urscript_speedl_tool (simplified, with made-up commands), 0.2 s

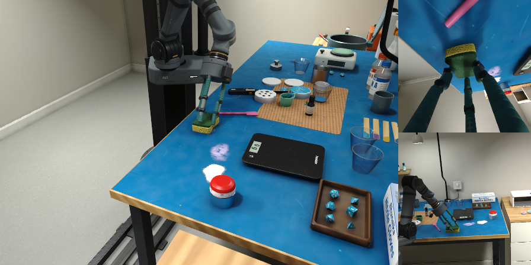R 16 508 911, -23 84 -49, 96 26 0, 48. Base. Camera 543, 0 53 85, 100 0 0

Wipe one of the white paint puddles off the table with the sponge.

speedl(in_tool([-0.032, 0.002, 0.020, -0.02, 0.00, 0.00]), a=5)
rq_move(162)
set_base([0.000, 0.000, 0.00])
